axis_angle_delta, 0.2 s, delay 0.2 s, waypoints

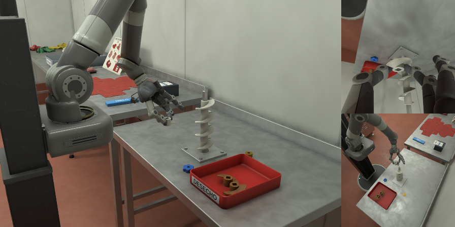R 467 136 153, 37 -44 -82, 83 55 8, 26, tips 0 -25 176, 30 97 175, 0 23 178, -30 98 175. Camera -141 -956 610, 47 82 -33, 86 -50 -1

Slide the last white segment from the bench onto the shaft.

position: 3.4 -3.0 8.1; rotation: -0.11 0.08 0.99 3.5; gripper: 1.1; thumb: 0.0 1.6 -0.6; index: 0.0 -0.2 0.1; middle: 0.0 -2.4 -0.9; ring: 0.0 -0.3 0.0
